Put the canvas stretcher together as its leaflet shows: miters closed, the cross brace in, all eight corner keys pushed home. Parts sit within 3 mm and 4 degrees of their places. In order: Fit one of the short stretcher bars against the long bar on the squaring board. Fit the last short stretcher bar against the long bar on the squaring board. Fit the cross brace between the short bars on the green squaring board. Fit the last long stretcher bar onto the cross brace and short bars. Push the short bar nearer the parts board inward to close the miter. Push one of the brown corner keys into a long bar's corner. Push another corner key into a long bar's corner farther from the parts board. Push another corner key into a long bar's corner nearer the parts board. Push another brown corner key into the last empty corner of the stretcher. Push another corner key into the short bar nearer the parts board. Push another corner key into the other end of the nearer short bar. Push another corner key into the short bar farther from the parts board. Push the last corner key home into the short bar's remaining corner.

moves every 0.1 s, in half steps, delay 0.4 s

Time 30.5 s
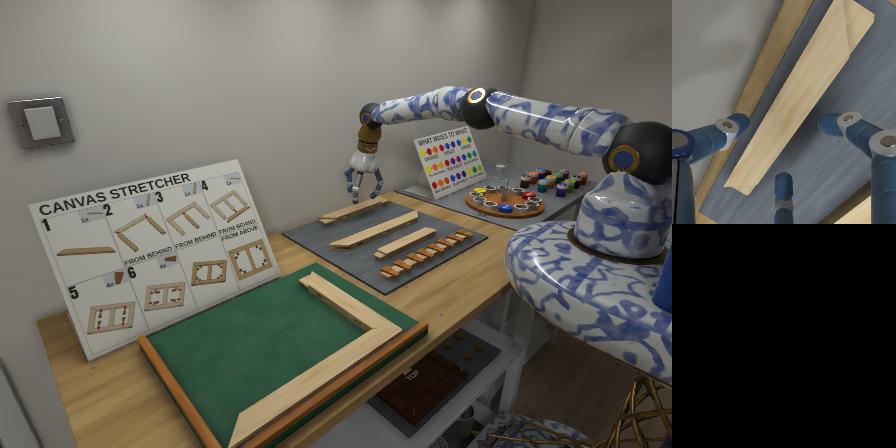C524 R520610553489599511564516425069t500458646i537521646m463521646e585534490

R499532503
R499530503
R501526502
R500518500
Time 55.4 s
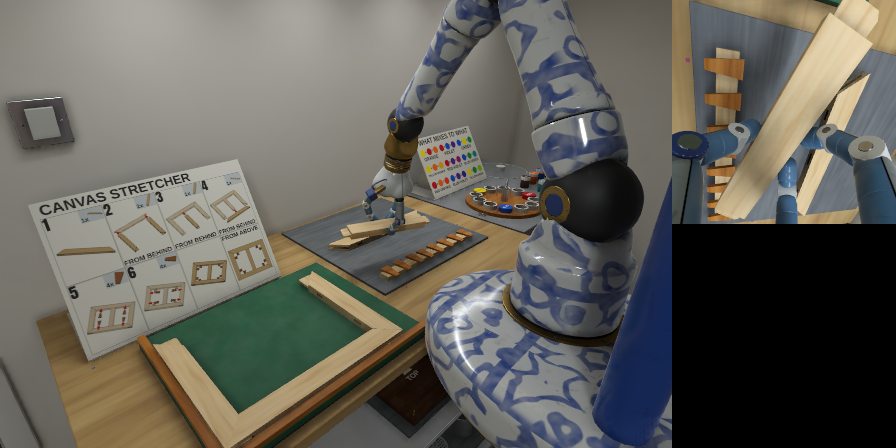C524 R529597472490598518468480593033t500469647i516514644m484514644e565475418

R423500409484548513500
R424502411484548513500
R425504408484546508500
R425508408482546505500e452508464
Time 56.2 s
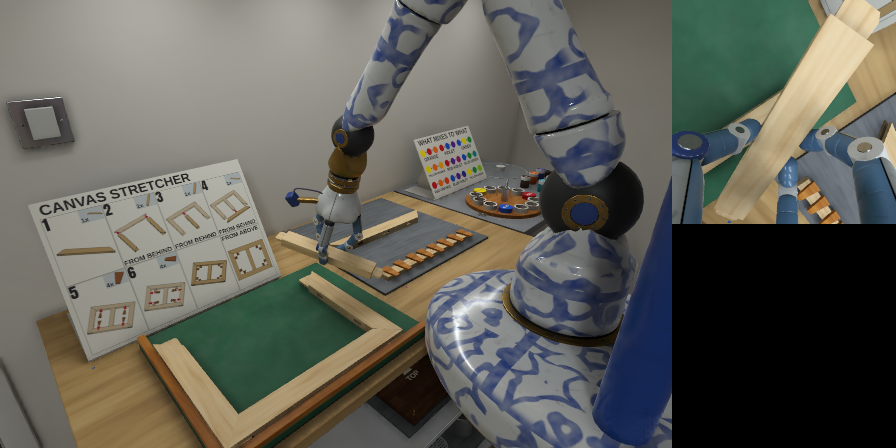C524 R495595433484598513541494591032t500469647i515514643m485513643e546469394

R437540431487528484500
R451546444491522487500
R472544468494512492500
R491534489
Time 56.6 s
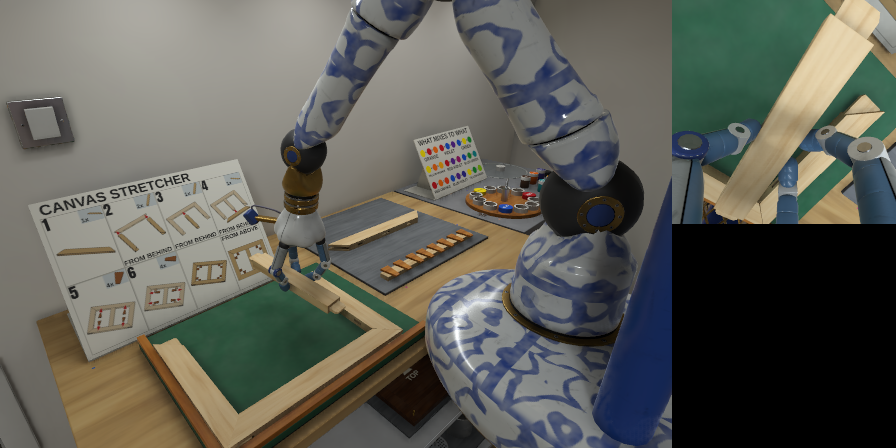C524 R480600415493600507565499576032t500469647i515514643m485513643e534474386

R499518498498502501500
hold
hold
R501500502
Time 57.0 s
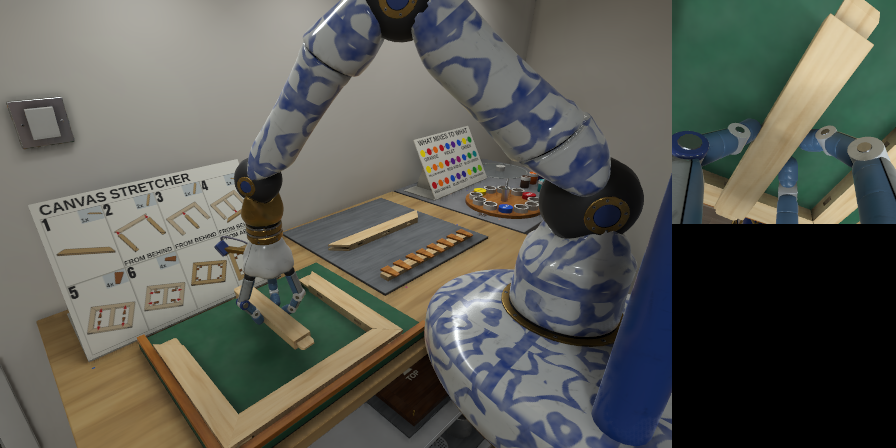C524 R471609405503600502575496566032t500469647i515514643m485513643e520484381

R501502502
R502510499500498500500
R502520499
R502528499
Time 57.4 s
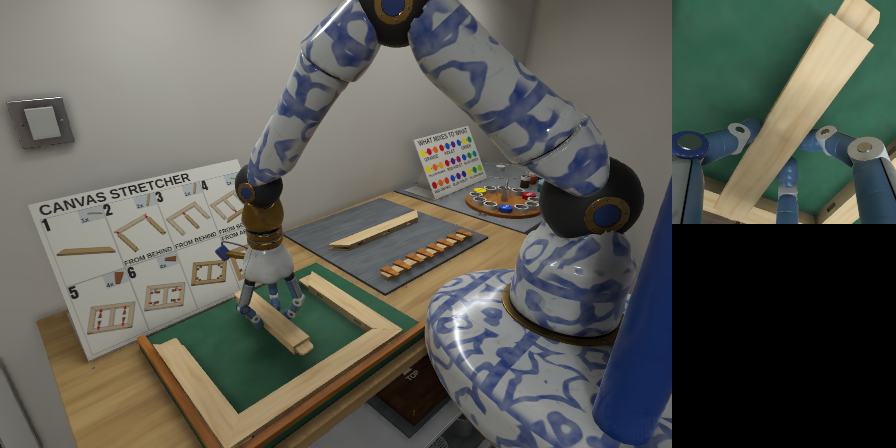C524 R471610405503600502575497566032t500469647i515514643m485513643e519486382

R500530500
R500522500
R502514499
R500508500
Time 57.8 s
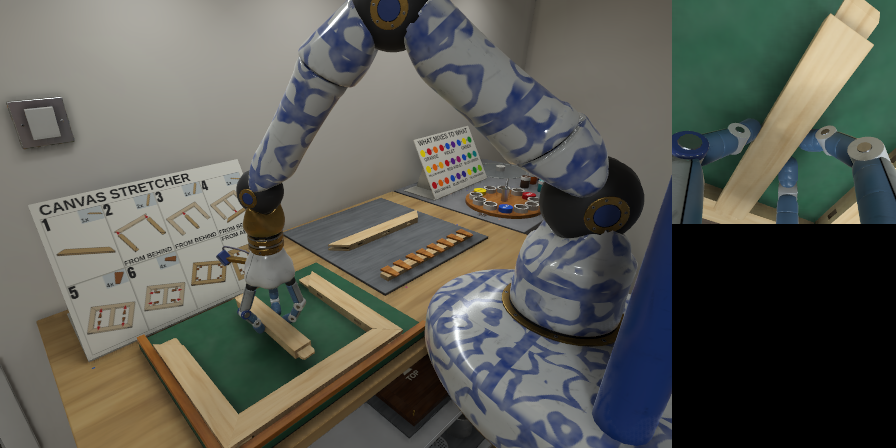C524 R471614405503600502575497566032t500469647i515514643m485513643e517487382

R500506500
R503502498
R507500493
R509500489i497492498m503494499
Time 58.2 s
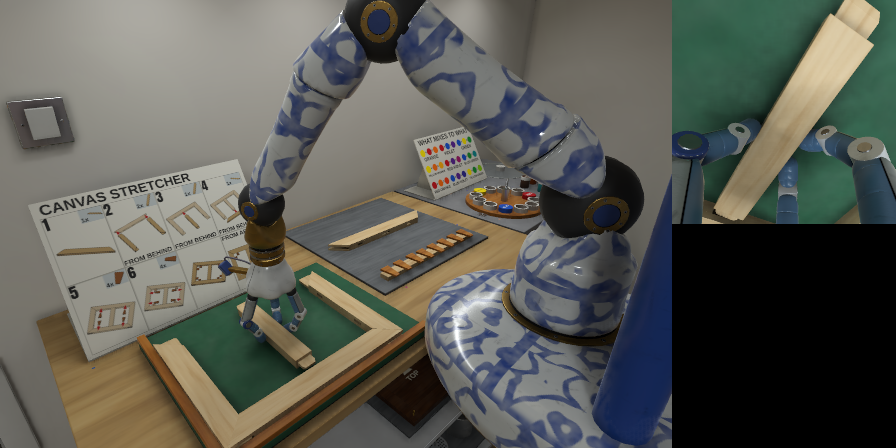C524 R471618405503600502575497566032t500469647i515514643m485513643e515490383

R511498488
R511498488
R513500487
R514500486
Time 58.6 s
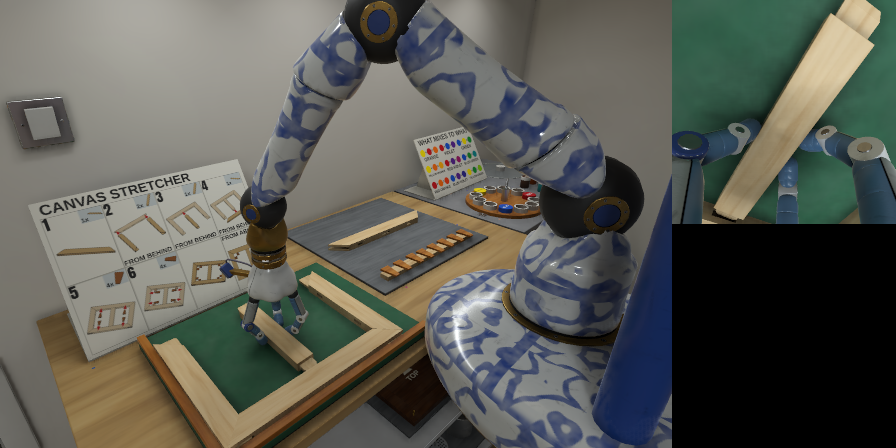C524 R472619404503600502575497566032t500469647i515514643m485513643e515490383

R511498488
R509498492
R507498493
Ri496494497m500493498
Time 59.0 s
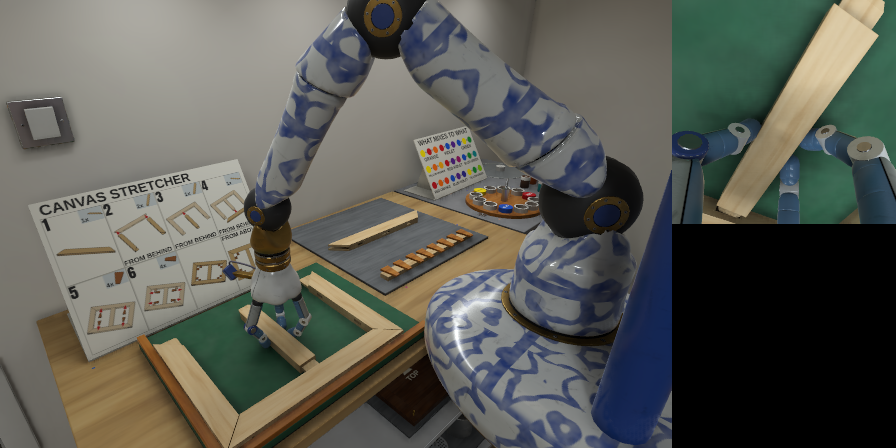C524 R474619402502600502575497566031t500469647i516513644m488514643e516489381

hold
hold
R500500500
R498500504t500510497i498495498m500496499
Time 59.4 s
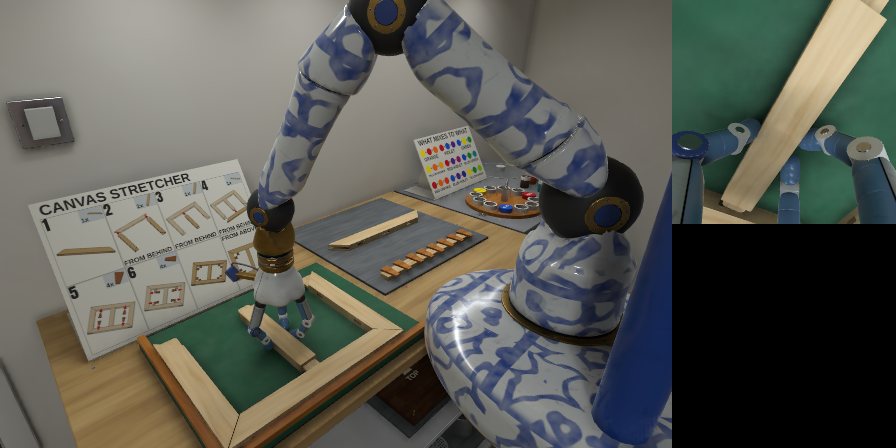C524 R475619400502600502575497566030t500469647i515513644m488514643e516488381

Rt500503499i499498500m500498500
Rt500499500i501500500m501500500
Rt500499500i502500500m499500500
Rt500498500i503501500m498500500
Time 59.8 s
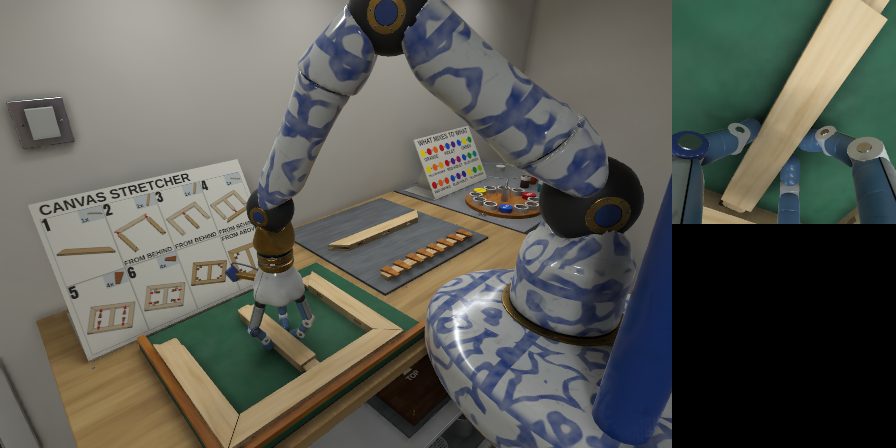C524 R475619400503600502575497566030t500469647i515513643m488514643e516488381

Rt500498500i503501500m497501500
Rt500495500i508503501m491503501
Ri510503502m487504503
Rt500499500i510502503m487502503
Rt500502500i507501502m491501502
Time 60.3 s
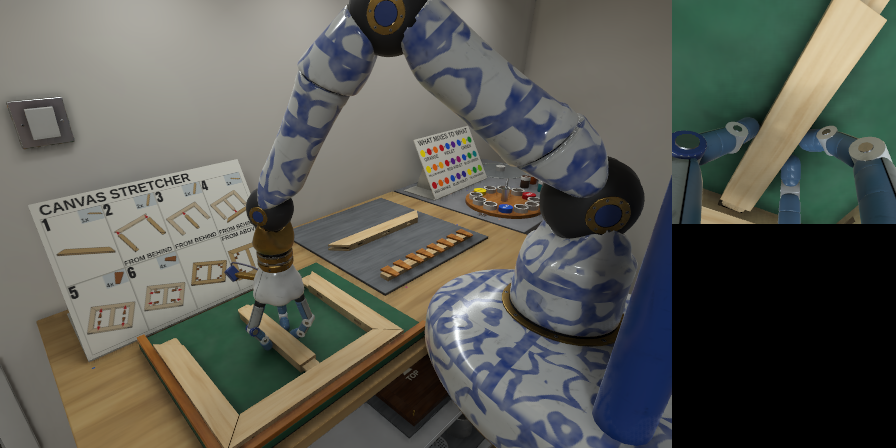C524 R475619401503600502575497566034t500466647i516515643m487515643e516488381

R498498501i505500501m495500501
R494496506499500503500m497500501
R491496511496502505500
R488496515494502506500
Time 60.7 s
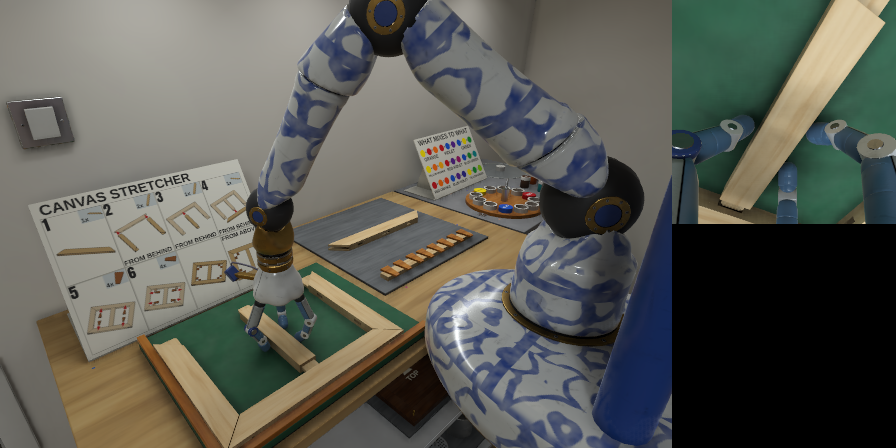C524 R475619401503600502575497566050t500462647i526517645m475518645e516488381

R489498517494502506500m499500500
hold
hold
hold
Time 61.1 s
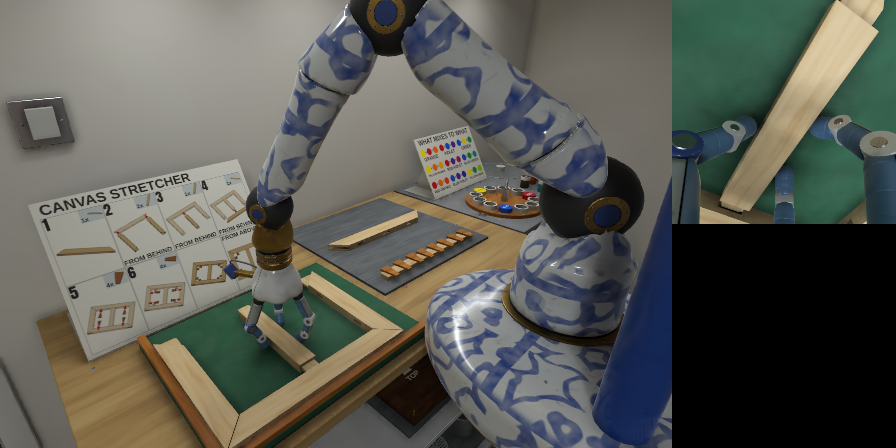C524 R474618402501600501575499566054t500464647i530517646m470518647e516488383

Rt500507500i495498500m505497500
Rt500512500i491495500m510494500
Rt500512500i490494500m511494500
Rt500502498i498499499m502498498
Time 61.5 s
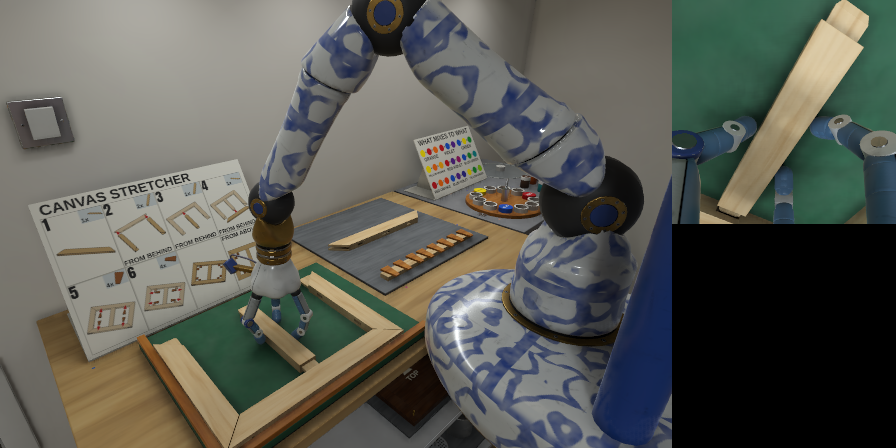C524 R472618404498600498576503565055t500464647i530517646m469518647e517488386

Rt500506496i495495497m505494496
Rt500511494i491492494m509491494
hold
Rt500513496i490492496m510492496
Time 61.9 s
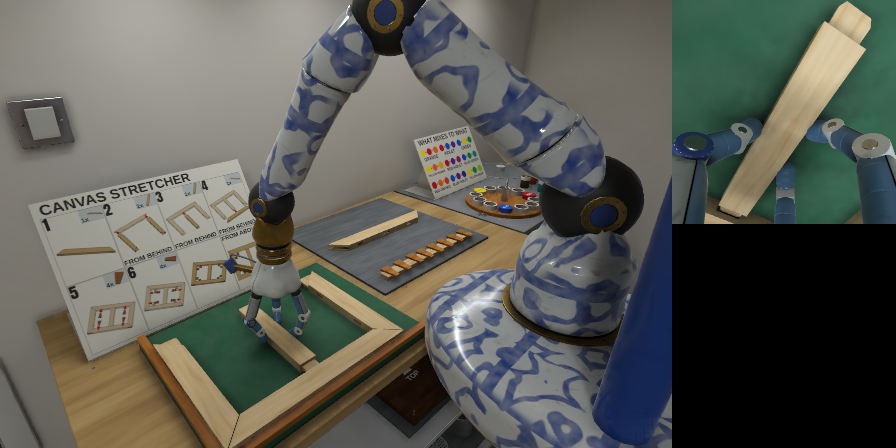C524 R472618404498600498576503565043t500470648i524516647m476516648e517488386

Ri493493497
Ri496493498m505493498
Ri498492498m503492498
hold
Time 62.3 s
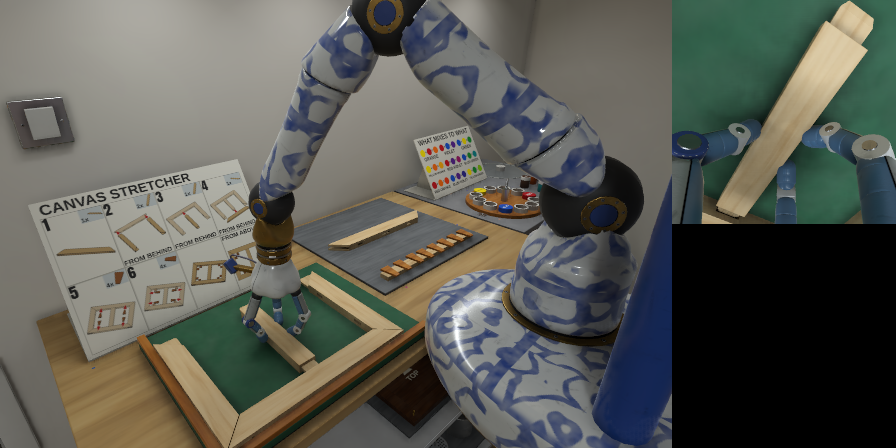C524 R472618404498600498576503565036t500469646i519514644m481514644e517488386

R502500499
R504500495i496493498m504493497
R506500491
R508500490
R511498491
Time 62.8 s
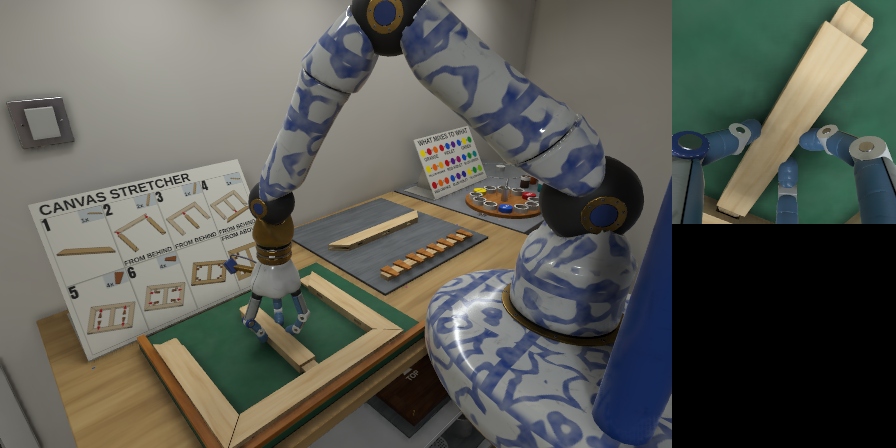C524 R472618404498600498576503565033t500469646i517514643m484514644e517488386

R511498491
R508500490
R504500492
R504498495
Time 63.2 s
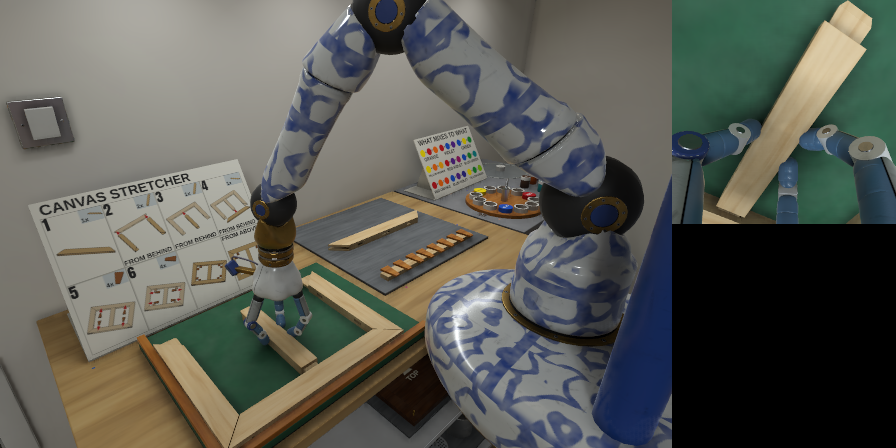C524 R473618402498600498576503565033t500469647i516514644m484514644e517488385

R503498498
hold
hold
Rt500507498i498496499m502496499
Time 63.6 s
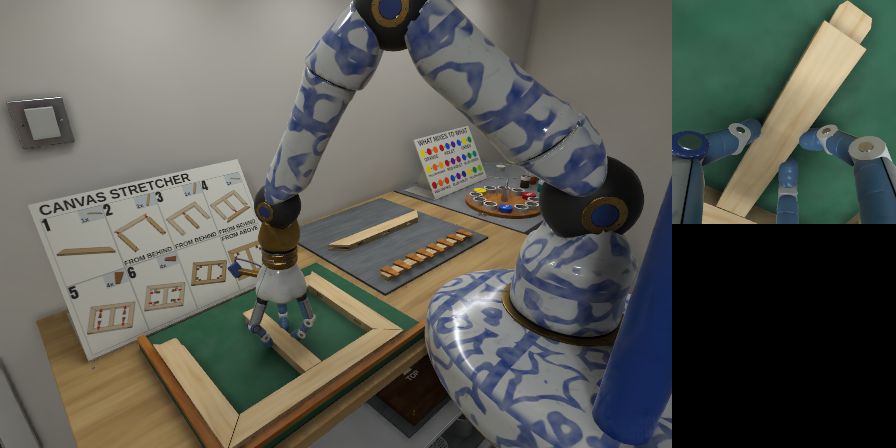C524 R475618400498600498576503565033t500469647i516514644m484514644e518487384

Rt500501500i499500500m500500501
Rt500499500i501500500m499500500
Rt500499500i502501500m498501500
Rt500498500i503501500m497501500
Rt500498500i503501500m497501500
Rt500492499i511504501m488504501
Ri513505502m486505502
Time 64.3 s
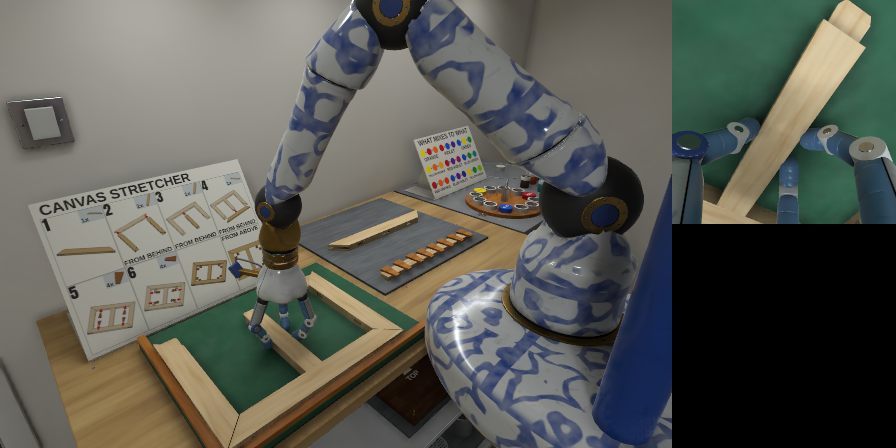C524 R475618400498600498576503565036t500467647i517515644m484515644e518487384

Rt500496500i512504502m487504502
Ri508502501
Rm496500501
hold
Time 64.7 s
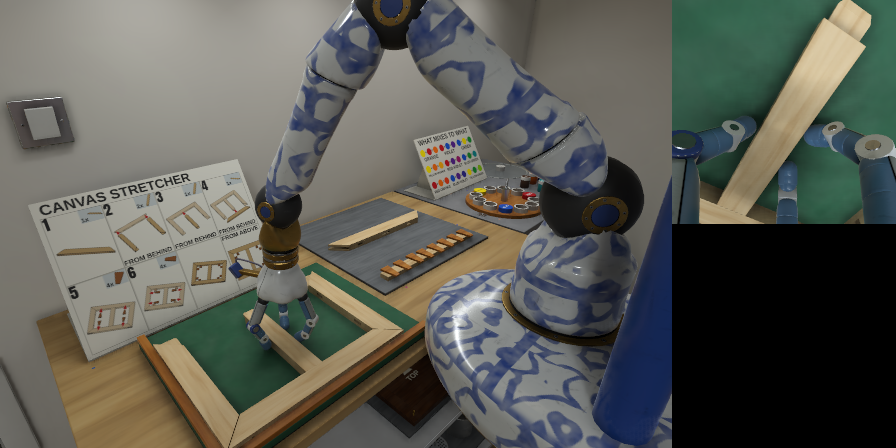C524 R476618400498600498576503565049t500462647i524517645m476517645e518486384

hold
Rm499500500
hold
R501498502
R501494502
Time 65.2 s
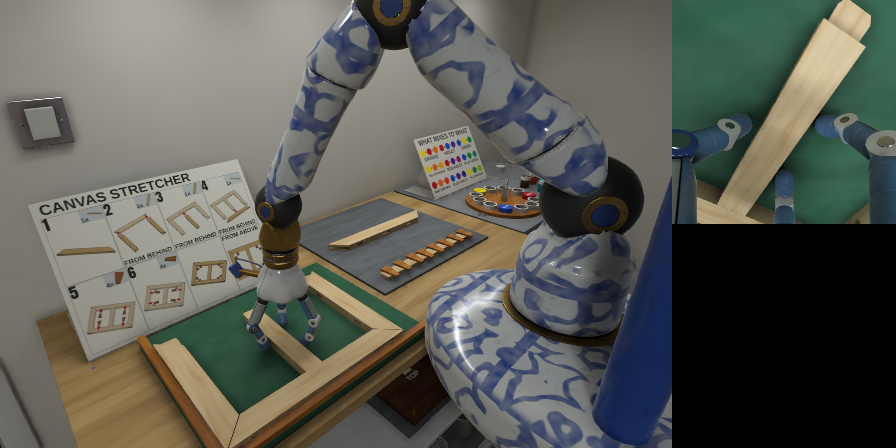C524 R475618400498600498576503565064t500459647i534520646m465520647e518486384

R500490500
R500482500
R500472500
R503464501
R502456499
R500458500
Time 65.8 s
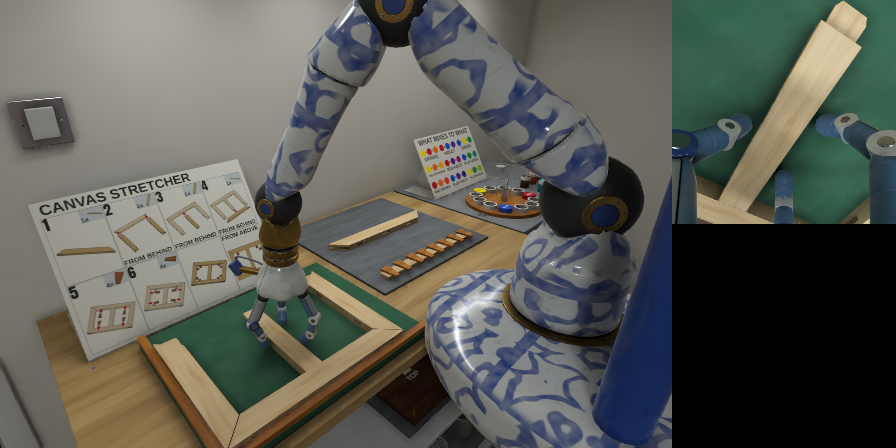C524 R475616400498600498576503565064t500459647i534520646m465520647e519486384

R500468500
R500480500
hold
hold
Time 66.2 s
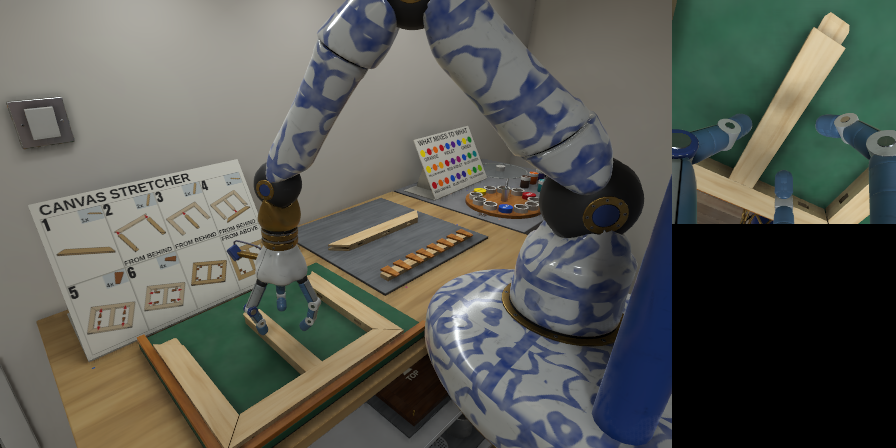C524 R476608400498600498576503565065t500459647i534520646m465520647e523481382

hold
R500498500 B497502500
B490506500
B481511500
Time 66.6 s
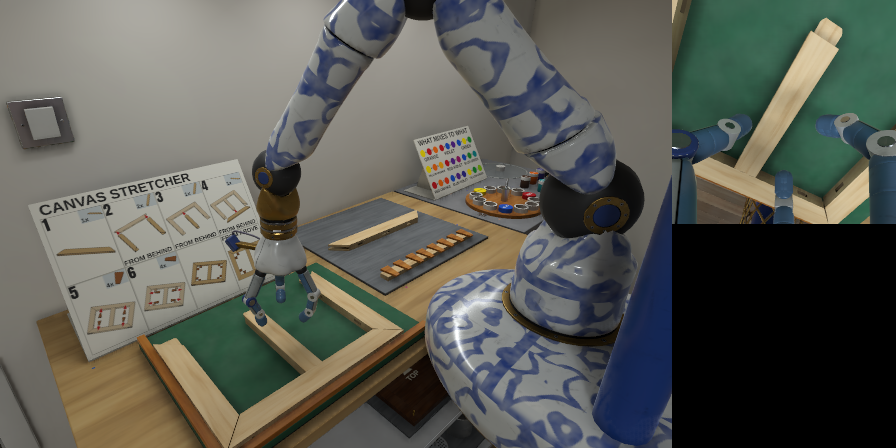C524 R476605400498600498576503565065t500459647i534520646m465520647e526479381

B477513500
B480511499
B488507499
hold
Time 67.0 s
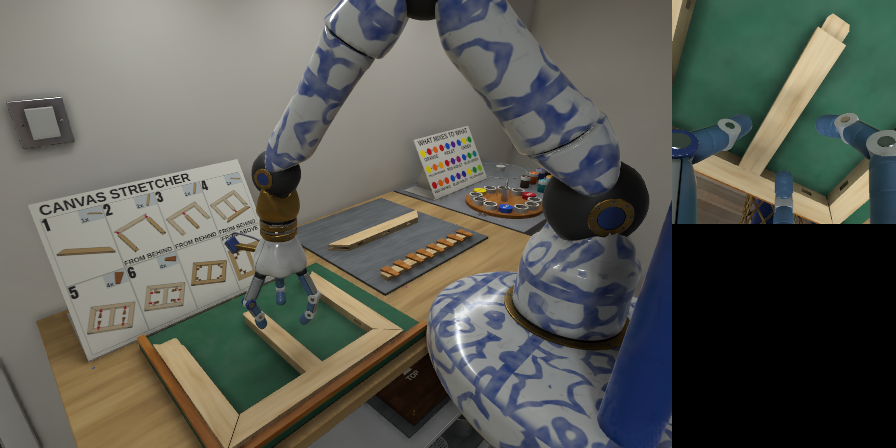C524 R476604397498600498576503565065t500459647i534520646m465520647e526479379

hold
hold
hold
R500500500
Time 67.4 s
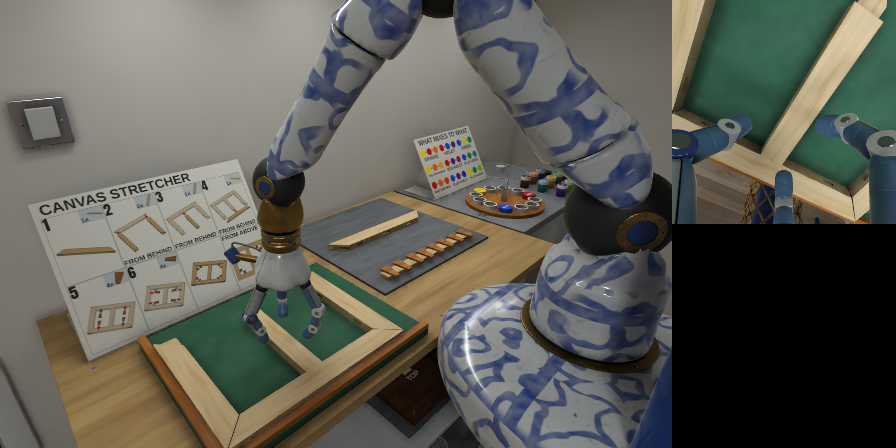C524 R478604389498600498576503565065t500459647i534520646m465520647e528479370

hold
hold
R501500502
R507498514502496503500t500498500i502501501m498501500
R514494532507490507500
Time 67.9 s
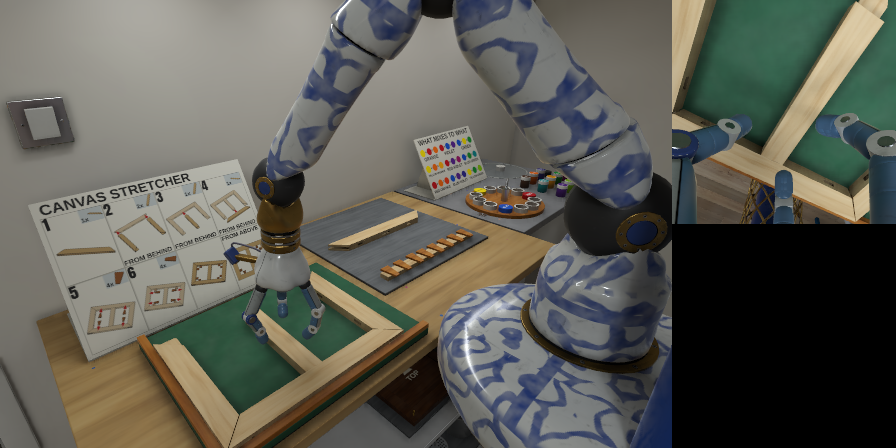C524 R478604389498600498576503565065t500459647i534520646m465520647e528479370

R526490560513482513500i502501500
R538490585518474517500
R546488601521468517500
R549488609523464513500
R548490612524462508500
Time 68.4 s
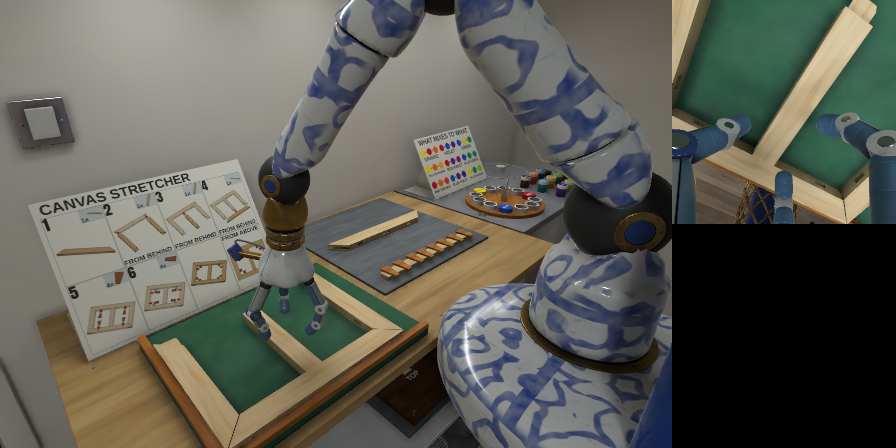C524 R479604392496600500573503568067t500458647i536521647m464521647e530478371

R547492610524462503500
R548494612523460499500
R548496612523460494500
R547498613522460490500
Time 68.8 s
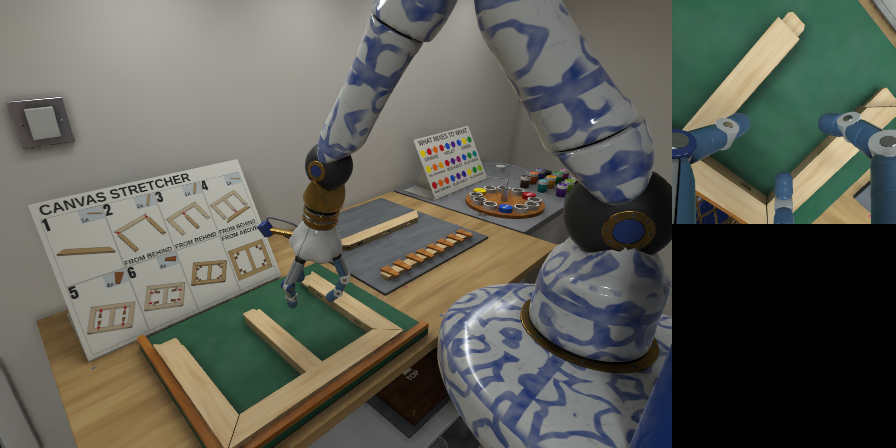C524 R488602414482598512555500584069t500458647i537521646m463521647e539473380

R546498611520460487500
R547498613518460483500
R546500611515460483500
R547504613512460482500
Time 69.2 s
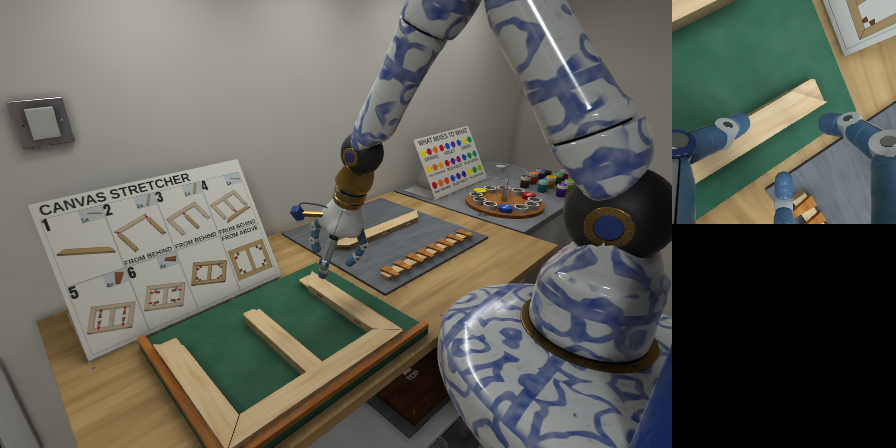C524 R499600438477595521527485595069t500458647i537521646m463521647e548474393

R547508613507462481500
R546512611502462482500
R544516610498464482500
R542518609493466483500
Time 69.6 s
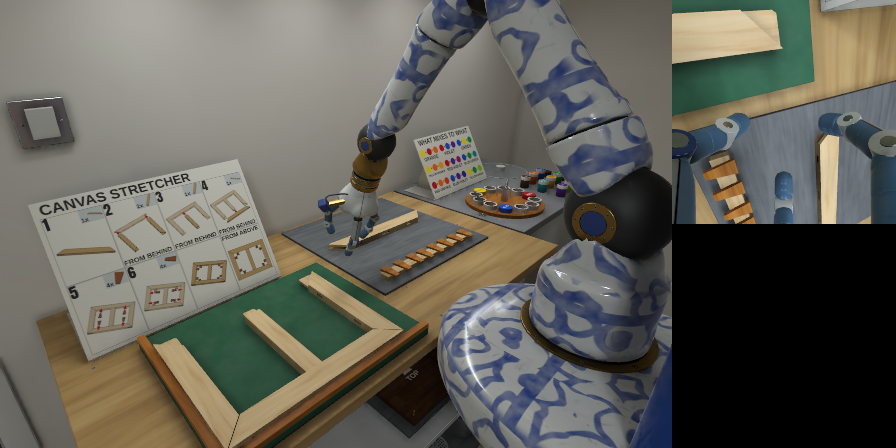C524 R509601463481595526494473596069t500458647i537521646m463521647e555478406

R541522608489468483500
R540524603484472484500
R536524594484474487500
R528520570489482491500
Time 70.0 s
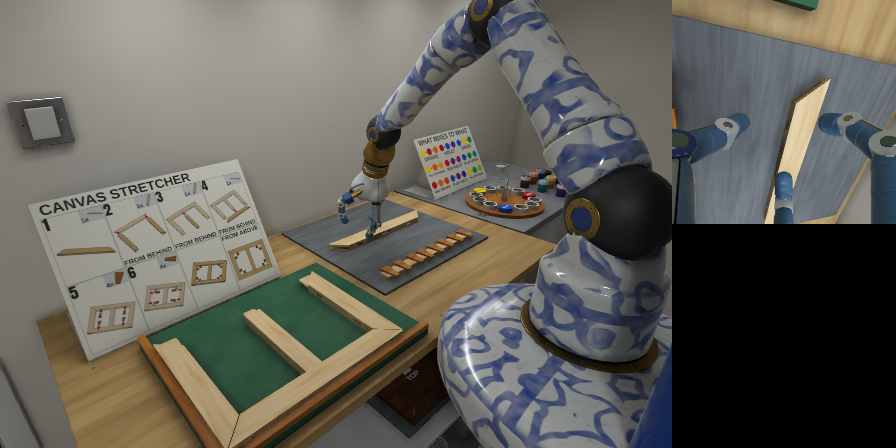C524 R519603487487597521463475590069t500458647i537521646m463521647e564490422

R517512544494490494500
R507504522498494497500
hold
hold
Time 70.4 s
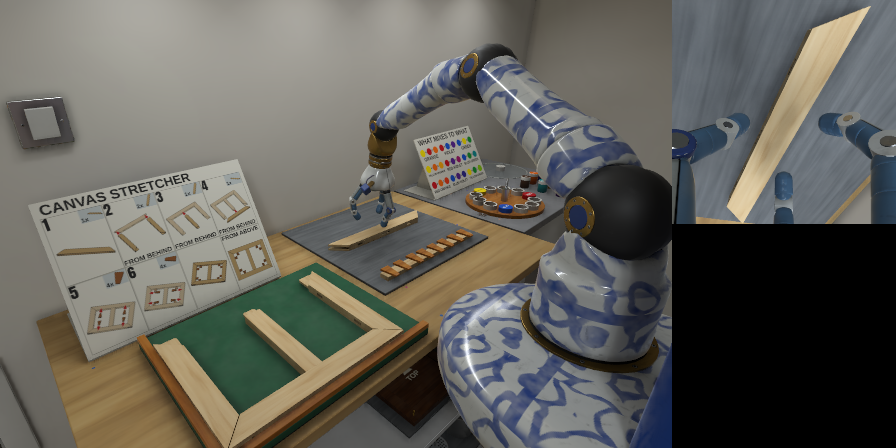C524 R528609508495600506441492581069t500458647i537521646m463521647e566514437

hold
hold
R493510493499500498500
R486522486
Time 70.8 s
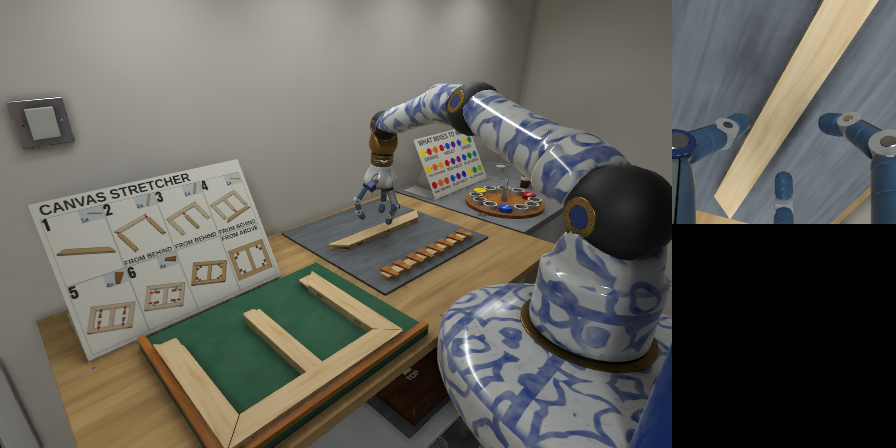C524 R530611514498600502437497577069t500458647i537521646m463521647e563526440

R480528484498500497500
R481526486
R489524491497500499500
R498522497
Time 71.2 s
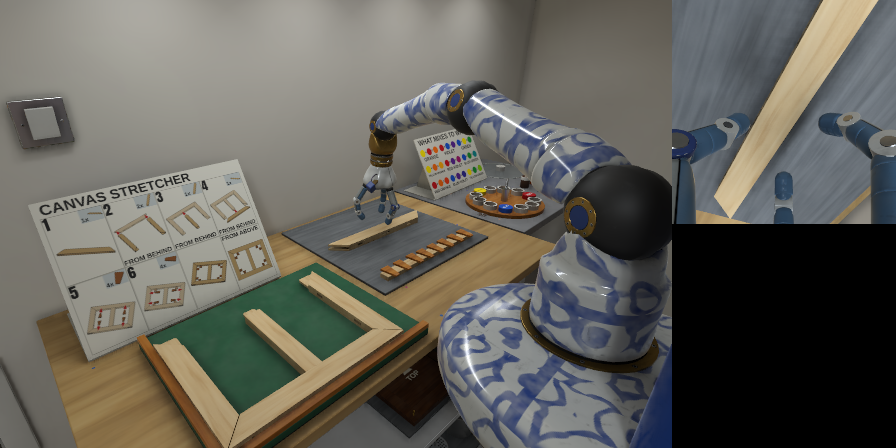C524 R530611513498600502437497578069t500458647i537521646m463521647e562526440

R500518500
R499514498
R500506500
R500504500
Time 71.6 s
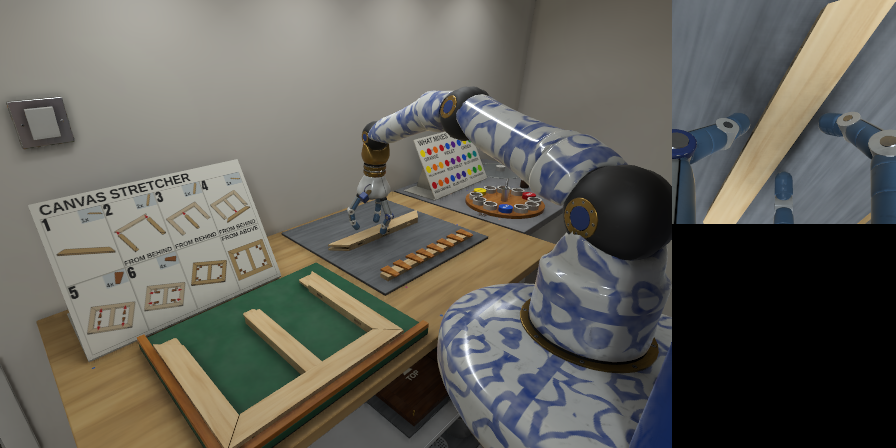C524 R526617510500600501437499578069t500458647i537521646m463521647e560528440

R500502500
hold
Rt500503500i498498500m503499500
Rt500509500i493496500m507496500
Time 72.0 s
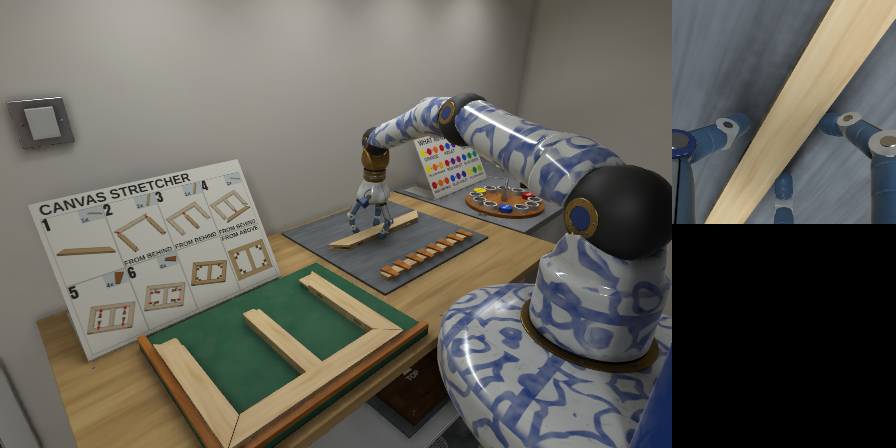C524 R526620510500600500437500577069t500458647i537521646m463521647e560531440

Rt500512500i490494500m511494500
Rt500513500i490494500m511494500
Rt500502500i499499500m501499500
Rt500506497i496496498m503496498
Rt500510496i491492496m508492496
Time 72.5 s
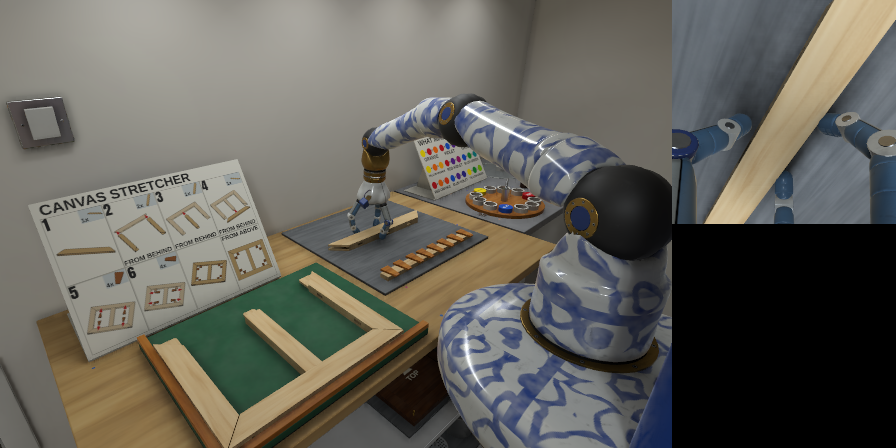C524 R526621510500600500437499577063t500461647i535520647m466520647e559531440

Rt500513495i488491495m511490495
Ri490491496
Rt500515496i492491497m509490497
Rt500514496i496490498m505490497
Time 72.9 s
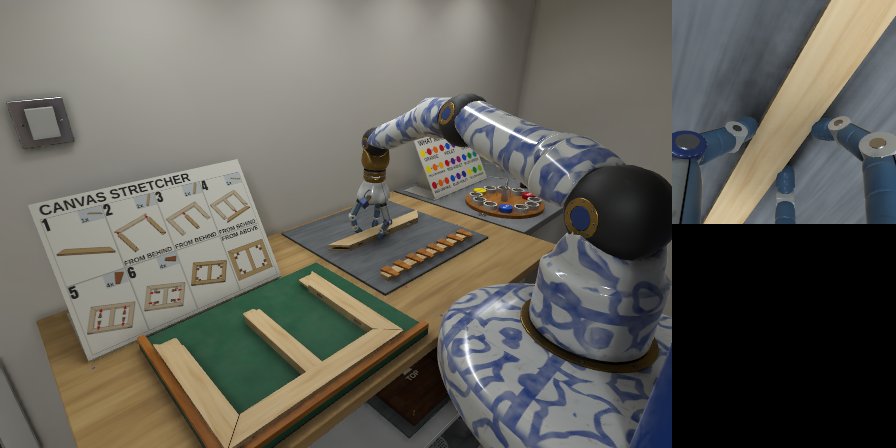C524 R526621510500600500437500577052t500466647i529518646m472518647e559531440

Ri497490498
hold
R500496500i497489498m504489498
R502484499
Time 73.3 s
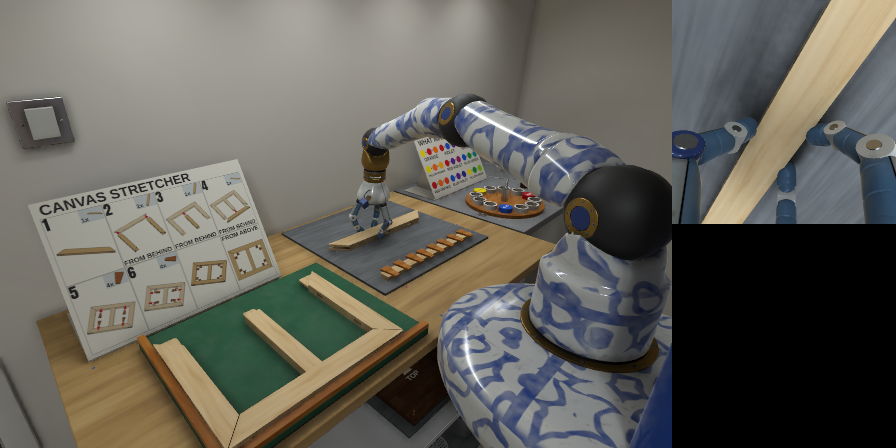C524 R526621510500600500437499577045t500466647i523517645m477516645e559531440

R501470497i497490498m503489498
R497456492503500501500
R490446485504500502500e515442490
R471440467508500504500i498490498m502489497e516418480
R449442445513500508500
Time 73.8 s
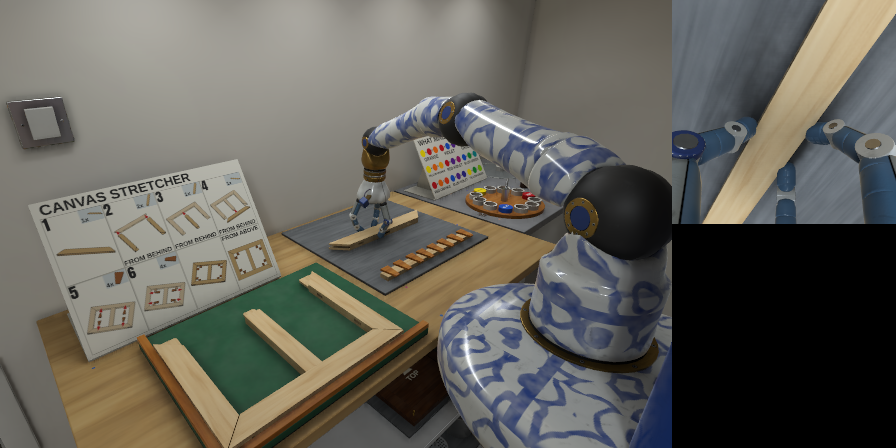C524 R526619510499600500437499577045t500465647i524516645m477516646e560530440

R433444429516500509500t500516495i499489498m501489497
R428446425516498509500
R422456422511498509500
R420466419507500510500
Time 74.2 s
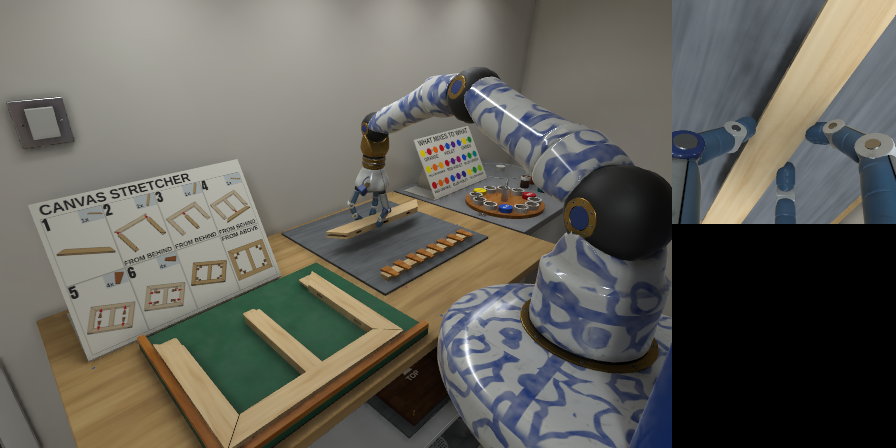C524 R523609507498600504437495578045t500465647i524516645m476516646e562517437

R417476418503498508500
R416484417502498506500
R417492418499498506500
R416494417e462494472
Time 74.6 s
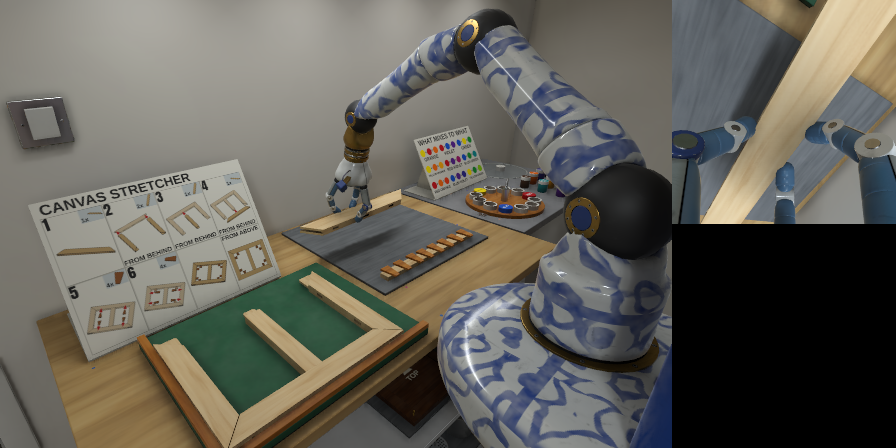C524 R508598492490598516437482576045t500465647i524515645m476515645e560496426

R414498418495498503500e460500476
R414502418495498503500e455506475
R414504418494498502500
R418506420492498498500
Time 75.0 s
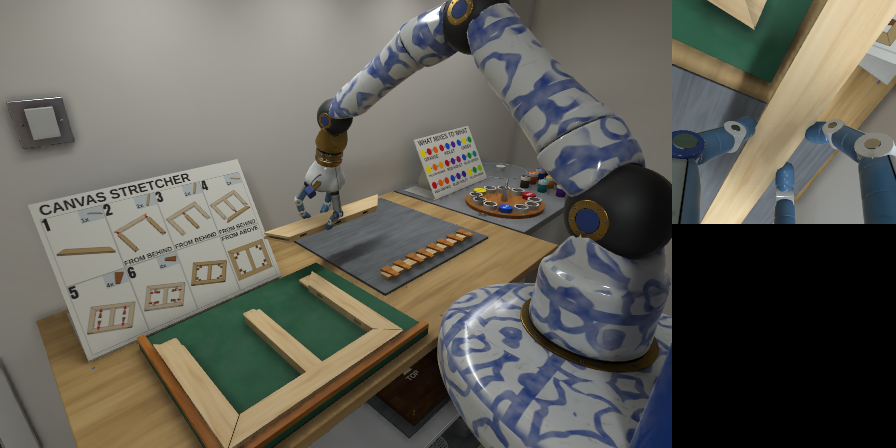C524 R489594474485597518438477575045t500465647i524515645m476515645e551489417

R419512422491498494500
R420518423490500492500
R422524427488500489500
R426530432487498484500
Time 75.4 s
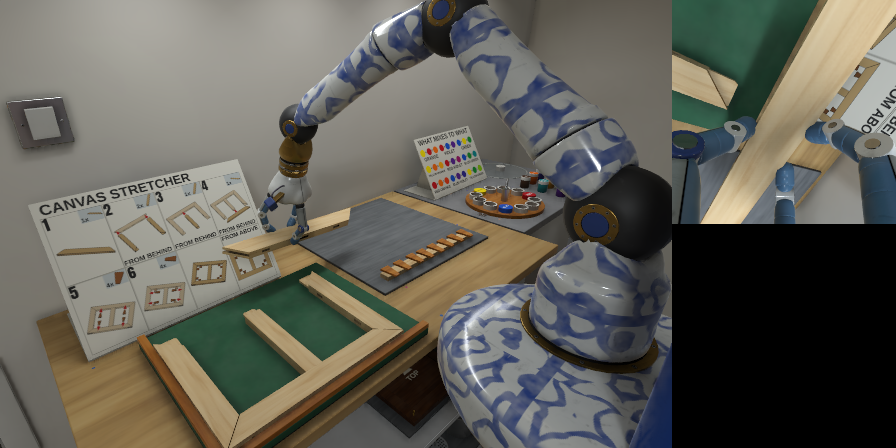C524 R470594456484597515437478575045t500465647i524515645m476515645e541491412

R434540441487498484500
R447546453491500489500
R469544472496500493500
R489534491
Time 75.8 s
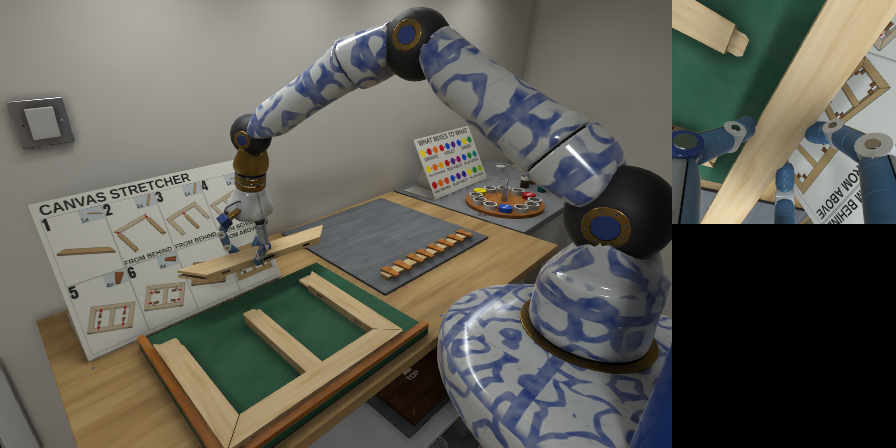C524 R453598439490599508436488576045t500465647i524515645m476515645e527500407

R499518498
hold
hold
hold
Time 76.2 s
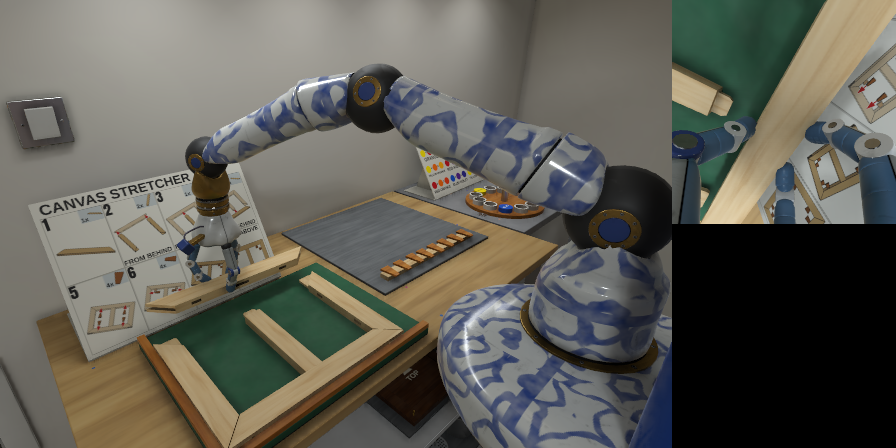C524 R442608429500600501435499576045t500465647i524515645m476515645e514517403

R501508497500498500500
R499520496500496500500
R499526496
R502528499
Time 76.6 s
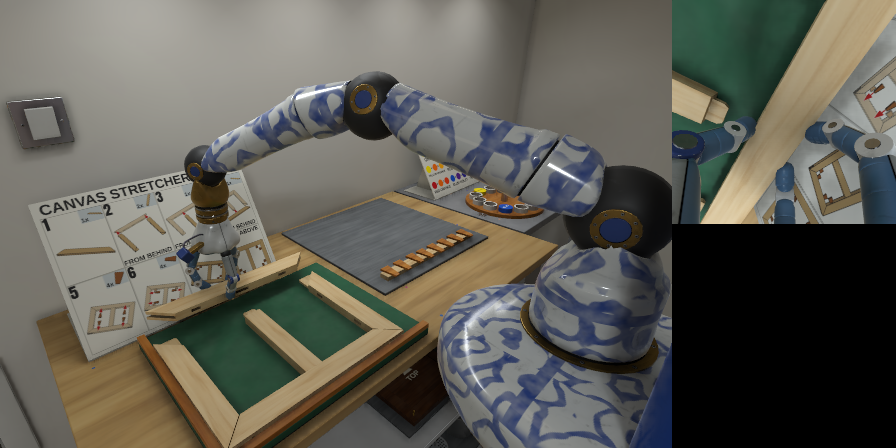C524 R441610429500600501435499576045t500465647i524515645m476515645e514518403

R500522500
R498512501
R499508498
R498506497
